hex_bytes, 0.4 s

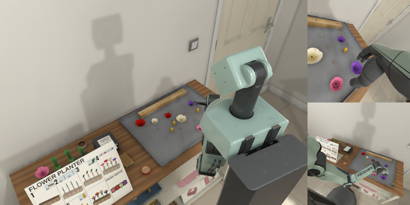R 337 1124 1111, -1 100 -1, 35 2 94, 78, tips 20 8 149, 31 105 150, 8 105 150, -13 49 79. Base. Camera 1215, -1 67 74, 100 1 0

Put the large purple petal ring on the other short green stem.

6B192884D7F17EF82753B800800800800800800800800800800800800800800800
